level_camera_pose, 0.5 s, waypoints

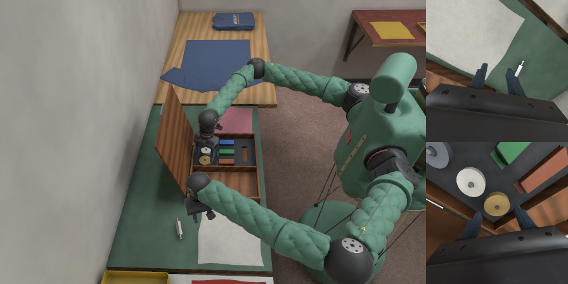R -73 1127 1041, -11 98 -16, 84 0 -53, 68. L -73 1062 657, 1 100 0, -97 1 -26, 41. Base. Camera 1189, -2 70 71, 100 3 0
R482782510489598484584500447068 L482766414501600500403501474041 B500500500

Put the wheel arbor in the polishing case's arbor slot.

R489768530493599486587499450068 L457779420500600500403500475050
